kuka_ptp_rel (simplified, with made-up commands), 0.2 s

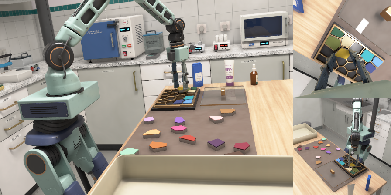R joints -38 41 7 91 -6 48 -2, 428 375 78, 0 1 -100, 77 -64 0, 54. Torso joints 417. Base. Camera 683 -1064 447, -28 92 -27, 96 25 -12

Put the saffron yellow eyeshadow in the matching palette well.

PTP_REL {A1 -0.05, A2 0.58, A3 -0.05, A4 0.00, A5 -0.09, A6 -0.55, A7 0.07}
GRIP(51.2)
